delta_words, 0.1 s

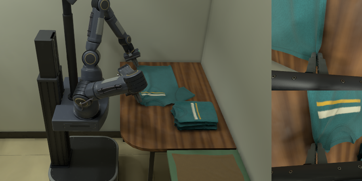R 60 1137 1543, 41 91 1, 91 -41 2, 4. L 47 1138 1965, 41 91 4, -91 41 -2, 4. Base. Camera 1163, 2 57 82, 100 -3 0

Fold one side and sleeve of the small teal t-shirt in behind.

R right 0 tipaway 0 open 18 L right 0 tipaway 0 open 18
